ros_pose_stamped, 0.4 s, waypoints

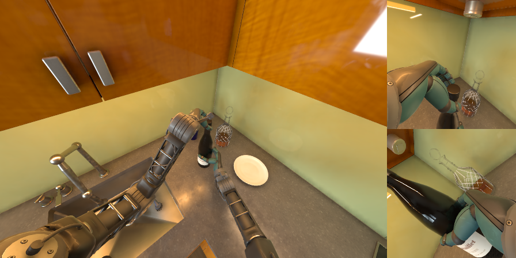R 618 273 123, -3 100 0, 100 3 0, 79, tips 15 4 124, 21 104 125, 4 94 126, -13 95 122. L 615 268 347, 60 -29 -75, -56 -82 -13, 48, tips 14 -15 125, 24 -78 126, 6 -78 126, -10 -40 66. Base. Camera 225 50 741, 57 44 -70, 61 -79 0
right_pose: {position: {x: 0.6178, y: 0.2731, z: 0.1226}, orientation: {x: -0.492, y: -0.509, z: -0.493, w: 0.506}}
right_gripper: {position: 0.0793}
right_thumb: {thumb_x: 0.0151, thumb_y: 0.0044, thumb_z: 0.1242}
right_index: {index_x: 0.0206, index_y: 0.1039, index_z: 0.1248}
right_middle: {middle_x: 0.0038, middle_y: 0.0935, middle_z: 0.1257}
right_ring: {ring_x: -0.0127, ring_y: 0.0953, ring_z: 0.1217}
left_pose: {position: {x: 0.6149, y: 0.2680, z: 0.3466}, orientation: {x: 0.886, y: -0.298, z: 0.352, w: 0.043}}
left_gripper: {position: 0.0482}
left_thumb: {thumb_x: 0.0145, thumb_y: -0.0153, thumb_z: 0.1247}
left_index: {index_x: 0.0237, index_y: -0.0784, index_z: 0.1259}
left_middle: {middle_x: 0.0064, middle_y: -0.0785, middle_z: 0.1258}
left_ring: {ring_x: -0.0100, ring_y: -0.0401, ring_z: 0.0660}
base: {forward: 0.0000, left: 0.0000, turn_left: 0.000}

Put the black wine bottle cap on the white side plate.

right_pose: {position: {x: 0.6180, y: 0.2730, z: 0.1225}, orientation: {x: -0.497, y: -0.505, z: -0.496, w: 0.502}}
right_gripper: {position: 0.0633}
right_thumb: {thumb_x: 0.0188, thumb_y: 0.0507, thumb_z: 0.1142}
right_index: {index_x: 0.0206, index_y: 0.0875, index_z: 0.1289}
right_middle: {middle_x: 0.0040, middle_y: 0.0801, middle_z: 0.1242}
right_ring: {ring_x: -0.0121, ring_y: 0.0895, ring_z: 0.1226}
left_pose: {position: {x: 0.6158, y: 0.2695, z: 0.3475}, orientation: {x: 0.784, y: -0.510, z: 0.330, w: 0.132}}
left_gripper: {position: 0.0356}
left_thumb: {thumb_x: 0.0155, thumb_y: -0.0213, thumb_z: 0.1237}
left_index: {index_x: 0.0237, index_y: -0.0744, index_z: 0.1249}
left_middle: {middle_x: 0.0064, middle_y: -0.0750, middle_z: 0.1248}
left_ring: {ring_x: -0.0100, ring_y: -0.0402, ring_z: 0.0648}
base: {forward: -0.0005, left: 0.0002, turn_left: 0.000}
